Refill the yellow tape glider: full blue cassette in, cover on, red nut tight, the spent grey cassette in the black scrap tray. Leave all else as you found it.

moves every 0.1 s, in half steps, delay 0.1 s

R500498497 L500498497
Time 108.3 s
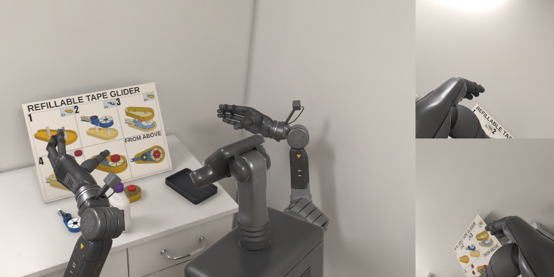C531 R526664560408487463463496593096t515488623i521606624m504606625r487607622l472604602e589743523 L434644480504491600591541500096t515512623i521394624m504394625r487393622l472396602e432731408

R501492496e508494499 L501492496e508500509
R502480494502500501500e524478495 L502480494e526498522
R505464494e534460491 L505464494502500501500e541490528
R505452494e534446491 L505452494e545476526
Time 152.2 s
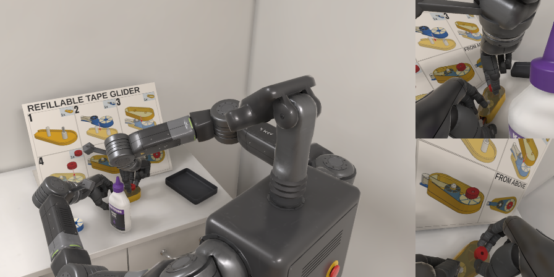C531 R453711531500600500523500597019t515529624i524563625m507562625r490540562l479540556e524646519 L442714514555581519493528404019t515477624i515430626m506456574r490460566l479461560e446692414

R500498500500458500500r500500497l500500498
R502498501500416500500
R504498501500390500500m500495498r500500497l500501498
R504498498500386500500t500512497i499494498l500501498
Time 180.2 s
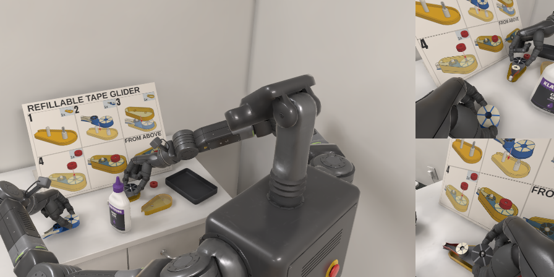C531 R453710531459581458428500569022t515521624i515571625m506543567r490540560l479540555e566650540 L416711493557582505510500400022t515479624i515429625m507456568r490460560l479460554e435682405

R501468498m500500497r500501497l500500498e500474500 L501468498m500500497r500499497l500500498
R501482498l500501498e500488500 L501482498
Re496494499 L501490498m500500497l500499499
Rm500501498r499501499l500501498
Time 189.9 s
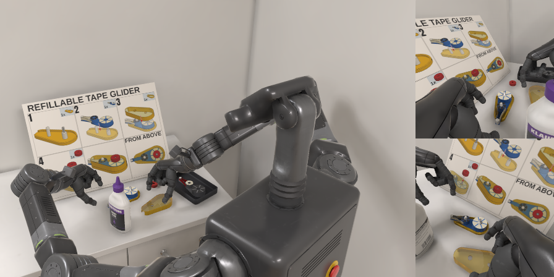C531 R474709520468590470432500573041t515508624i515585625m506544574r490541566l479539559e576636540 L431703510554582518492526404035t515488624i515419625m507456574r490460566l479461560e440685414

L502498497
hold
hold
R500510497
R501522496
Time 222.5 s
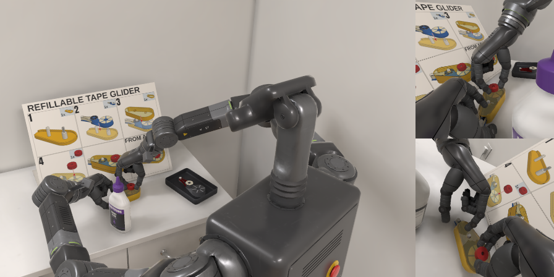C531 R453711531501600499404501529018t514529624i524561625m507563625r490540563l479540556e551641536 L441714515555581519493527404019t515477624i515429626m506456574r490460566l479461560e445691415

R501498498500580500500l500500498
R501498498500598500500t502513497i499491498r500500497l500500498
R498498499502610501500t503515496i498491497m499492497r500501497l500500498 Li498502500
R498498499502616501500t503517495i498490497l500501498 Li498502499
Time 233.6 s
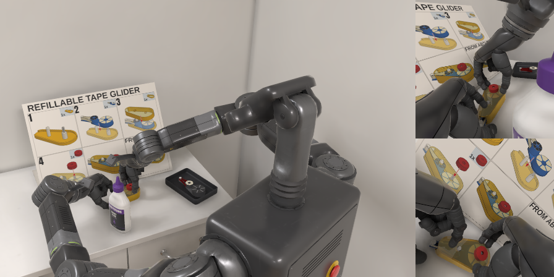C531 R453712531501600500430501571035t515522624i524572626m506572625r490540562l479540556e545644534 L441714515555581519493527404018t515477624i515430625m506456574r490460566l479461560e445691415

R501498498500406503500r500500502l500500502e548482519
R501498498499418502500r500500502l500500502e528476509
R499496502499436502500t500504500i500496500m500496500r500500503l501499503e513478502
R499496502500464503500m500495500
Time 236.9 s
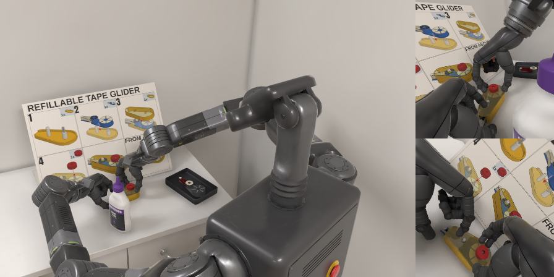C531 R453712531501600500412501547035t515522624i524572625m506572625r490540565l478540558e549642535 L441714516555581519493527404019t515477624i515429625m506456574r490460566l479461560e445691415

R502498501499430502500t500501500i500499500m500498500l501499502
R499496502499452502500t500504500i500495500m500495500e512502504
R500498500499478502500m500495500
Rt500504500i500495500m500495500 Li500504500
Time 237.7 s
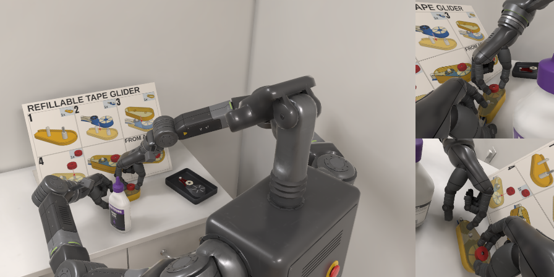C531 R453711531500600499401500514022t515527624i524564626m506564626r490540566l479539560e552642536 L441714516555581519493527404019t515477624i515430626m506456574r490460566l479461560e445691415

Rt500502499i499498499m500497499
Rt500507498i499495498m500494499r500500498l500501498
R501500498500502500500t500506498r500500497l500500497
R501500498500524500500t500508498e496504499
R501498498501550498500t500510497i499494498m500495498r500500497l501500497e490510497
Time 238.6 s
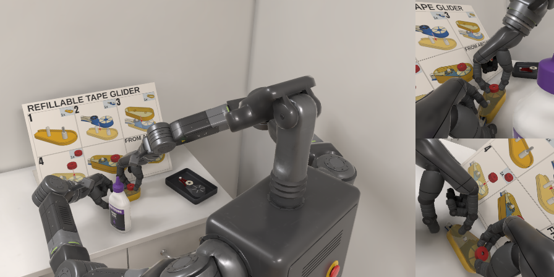C531 R453712532500600500423500564019t515529624i524562625m507563625r491540561l480540555e545642533 L441714516555581519493527404019t515477624i515430625m506456574r490460566l479461560e445691415

R498498499500616500500t502514496i498493498m499493497r499500497l500500498 Li499504500
R501498498500618500500t503516495i498493498r499501498l500501498
R501498498501616498500i498492497m500492497
R502498497501590498500t501508498i500496499m500496499
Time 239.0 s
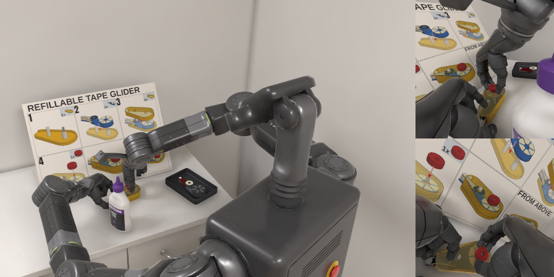C531 R453712532499600500495500600018t515529624i523562625m506562625r490540558l479540552e527645523 L441714516555581519493527404019t515477624i515429626m506456574r490460566l479461560e445691415

R502498497500546500500t499500500i501500500m500500501r501499501l500499501
R501498498498512499500t500499500i500501500m500501500
Rt500498500i500502500m500502500 Li499504499
R500500500500468497500t500498500i500502500m500502499
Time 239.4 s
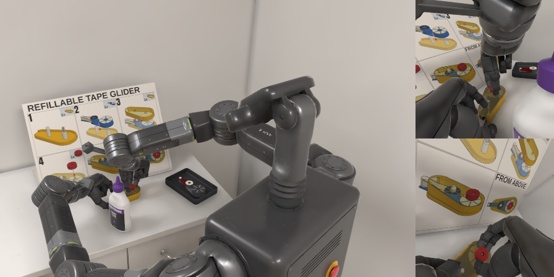C531 R453711531500600500525500597021t514527624i524563625m506563626r491540558l479540553e523646519 L441714515555581519493528404019t515477624i515430626m506456574r490460566l479461560e445691415

R500500500500424500500t500497500i500503500m500503500
R503498500500394500500t501494500i500508500m500508500r500500502l500500502 L502512497
R506498499500386500500m500507500r499501505
R503498500500384500500t501497500l500501504
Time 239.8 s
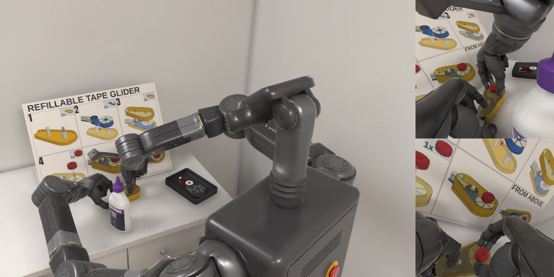C531 R452712531501600500481500598028t514524624i524566625m506567625r491539559l479539553e532643526 L441714515555581519493528404019t515477624i515430625m506456574r490460566l479461560e445691415

R501498498499384502500m500501500r499500503l500500503
R501498498499392502500t500501500r500500502l500500503
R501498498499406502500r500500502e550496520
R501498498499418502500m500499500r500501502l501499502
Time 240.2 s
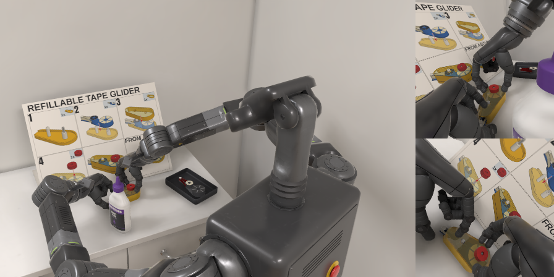C531 R453712531501600501412500547036t515521624i524572625m506572625r490540564l478540558e550642536 L441714516555581519493527404018t515477624i515430625m506456574r490460566l479461560e445690415

R500498500499440502500t500504500i500495500m500495500e518498506
R499498502499470502500t500504500r500500501 Li500503500
Rt500504500i500495500m500495500
Rt500503500i500495500m500495500 Li500502500
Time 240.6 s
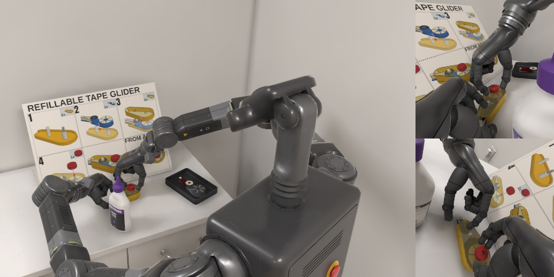C531 R453712531500600501401500514029t515524624i524569625m506568625r490540566l479539559e552642536 L441714516555581519493528404018t515477624i515431625m506456574r490460566l479461560e445691415

Rt500503500i500495500m500495500
Rt500503500i500495500m500495500
Rt500501500i499495500m500495500
Rt500499500i499500500m500494500
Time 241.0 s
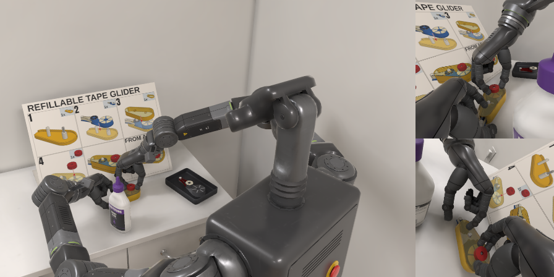C531 R453711532500600500401500514021t515527624i524563626m506562626r490540566l479539559e552642536 L441714516555581519493527404018t515477625i515430625m506456574r490460566l479461560e445690415

Rt500505499i499497499m500498499 Li499502500
R502500497500518500500t501513497i499495498m500496497r500500497l500501498e500504500
R502500497500548500500t501517496i499492498m500495497l501500497e496514499 Li499501500
R501498498500568500500t501512497i499494498m500495497r500500497
R500498500500584500500t502512497i499493498m500493497r500500497l501500497
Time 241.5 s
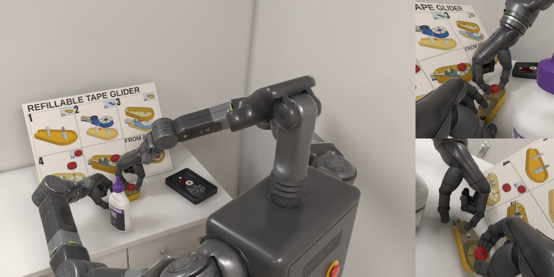C531 R453712531500600500404500529019t514529624i524562625m506562625r490540564l479539558e552643536 L441714516555581519493527404018t515477624i515430625m506456574r490460566l479461560e445690415

R498498499501600498500t503514496i499492497r500500497
R498498499501612498500t503515496m499492497l500500498
R498498499502616501500r500500497l500500498
R498498499502616501500t503516495l500500498 Li499502499
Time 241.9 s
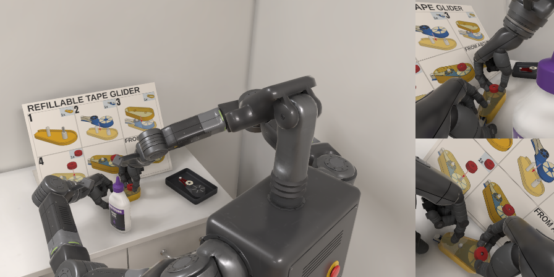C531 R453712532501600500444500583018t514529624i524562625m507561625r490540561l479539555e541643532 L441714515555581519493527404019t515477625i515430626m506456574r490460566l479461560e445691415

R500498497500618500500r500501497l500501498
R501498496498594499500t502508498i499496499m500496498r500500499l500500499
R501498496500552497500t500499500i500499500m501500500r500500502l500500501
R501498498i500501500m500501500r500500502
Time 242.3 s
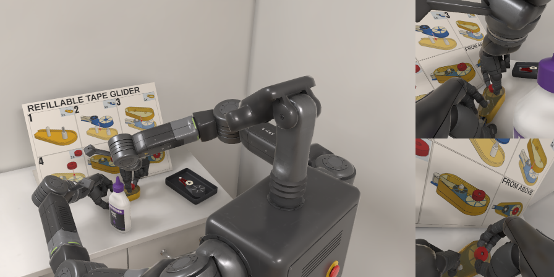C531 R452712532500600500518500598018t514529624i524562625m506561625r490540558l479540552e524647520 L441714516555581519493527404019t515477625i515429625m506456574r490460566l479461560e445691415

R503498500500500500500t501498500i500502500m500501500
R503498500499472502500t501498500i500502500m500502500 Li499503500
R500498500499428502500t501497500i500503500m500502500
R502498501500398500500t501494500i500507500m500509499r500500502l500500502
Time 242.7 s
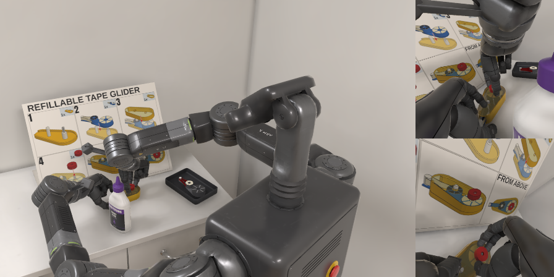C531 R452712531500600500512500599023t514526624i524564625m506564626r491540560l479539554e528646523 L441714515555581519493527404019t515477624i515429625m506456574r490460566l479461560e445691415

R503498500500386500500t501496500r500501503l500500503
R504500498500384500500i499505500m500506500r500500504l500500503
R503500500499384502500r499501503l500500503 Li500503501
R501498498499392502500i499501500r499500502
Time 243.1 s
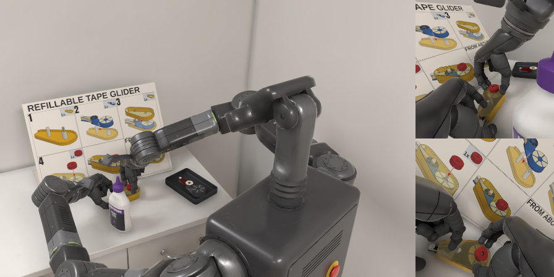C531 R453712531501600501436500577035t515522624i524571625m506572625r491540563l479539557e545643534 L441714515555581519493527404019t515477624i515430625m506456574r490460566l479461560e445691415

R501498498499410502500i500501500r500500502l500500502e542484517
R501498498499422502500e524478508
R500498500499438502500t500504500i500496500m500496500e515484504
R499498502499466502500m500495500 Li499502499
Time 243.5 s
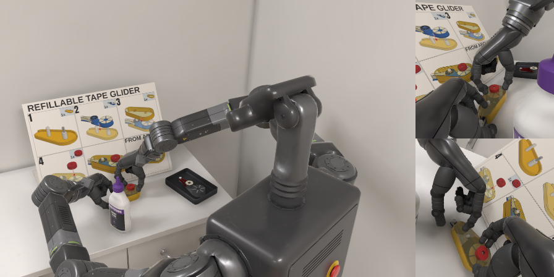C531 R453712531501600501404500529036t515521624i524572625m506572625r490540565l478539559e551641536 L441714515555581519493528404018t515477625i515430626m506456574r490460566l479461560e445690415

R499498502499488502500t500504500m500495500
Rt500504500i500496500m500495500
Ri500496500m500495500 L504512495i499501499
R501498498500500500500t500503500i500496500m500495500
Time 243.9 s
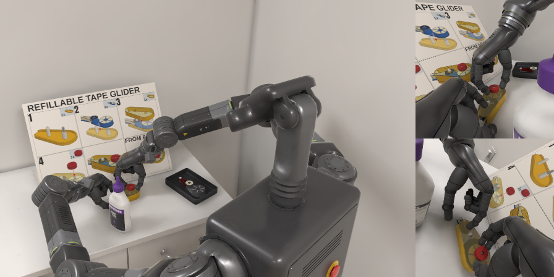C531 R453712532500600500401500514026t515526624i523567625m506566625r490540566l478539559e552640536 L441714516555581519493528404018t515477625i515430625m506456574r490460566l479461560e445690415

Rt500503500i500496500m500495500
Rt500504500i500501500m500499500
Rt500502500i500499500m500498499 Li500502500
R501498498500510500500t501510497i499495498m500495497r500500498l501500499 L502510497
R501498498500532500500t501517495i499490497m500490496r500500497l501500497
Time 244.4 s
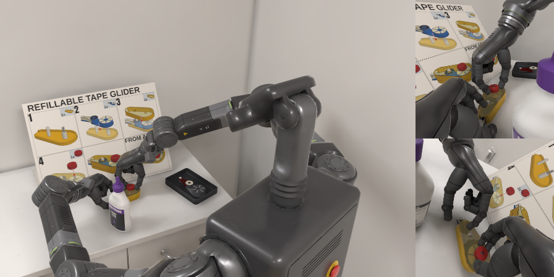C531 R453712531500600500401500514021t515528625i524565626m506563626r490540566l478539559e552640536 L441714515555581519493527404019t515477624i515429625m506456574r490460566l479461560e445691415

R501498498500550500500t502520493i499489496m500489495 Li500502501
R500498497500558500500t502520494r500500497
R498498499500552500500t504520493i498490497m499489495r500500497l500500498
R498496499502530501500l501501498 L502512497
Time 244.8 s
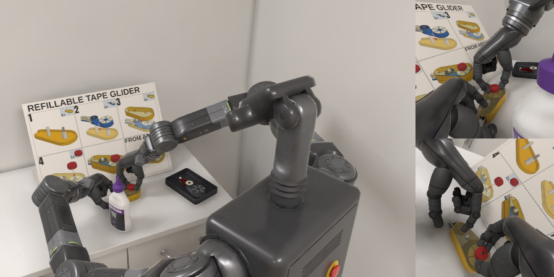C531 R453712531500600500410500543018t513530624i524562625m507562625r490540563l479539556e549638535 L441714515555581519493527404019t515477625i515429626m506456574r490460566l479461560e445691415

Ri498492498r500500497l501501498
Rt506521494l500501498 Li499503499
Rt506520494r499500497l500500498
R501498498498510499500
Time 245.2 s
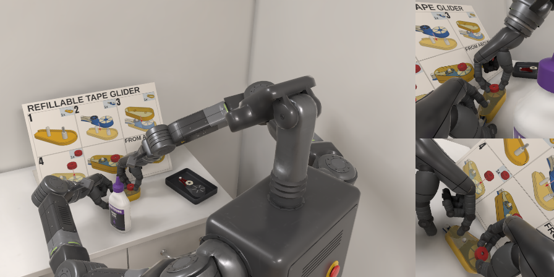C531 R453712531499600500416499554018t513530624i524562625m506562625r491540559l479540553e547638534 L441714516555581519493527404019t515477624i515429626m506456574r490460566l479461560e445690415

R501498498498532499500t507521493i498491497m500489496r500501498l500501498
R501498498500550500500e468490483
R498498499500558500500
R498498499501552498500r499501499l500501499 Li499504500
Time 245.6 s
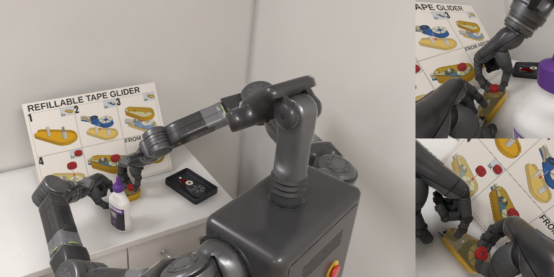C531 R453712531500600500428500570018t513529624i524562625m507562625r490541557l479541552e544637532 L441714516555581519493527404019t515477625i515429625m506456574r490460566l479461560e445690415

R498498499501532498500
hold
Rt508521493r500502499
R502498501
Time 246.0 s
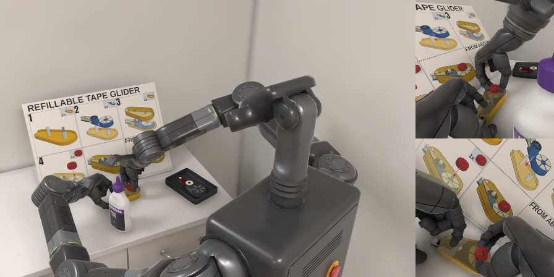C531 R453712531500600500447500585018t513529624i523562625m507562625r490542556l478542551e538636529 L441714515555581519493528404019t515477624i514429626m506456574r490460566l479461560e445690415

R502498501500510500500 Li500505499
R500498500500532500500
R500498500500552500500
R500498500500560500500t510522493 Li501505499
